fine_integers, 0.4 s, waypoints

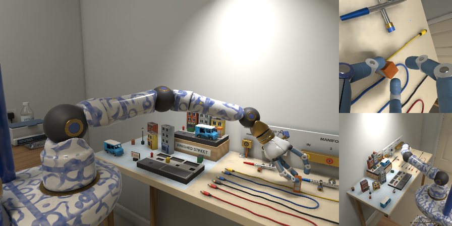R 598 -504 865, 14 -68 -72, -78 -52 34, 35, tips 0 -26 146, 22 12 146, -22 13 147. Base. Camera -205 -575 1206, 77 61 -19, 62 -78 1
59762,-50388,86497,22386,-10166,5786,3488,0,-2587,14618,2189,1245,14641,-2195,1252,14656,0,0,0

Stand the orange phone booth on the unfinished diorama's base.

59898,-50919,85914,22377,-10057,5893,3385,0,-2491,14618,2094,1194,14638,-2098,1208,14653,0,19,1
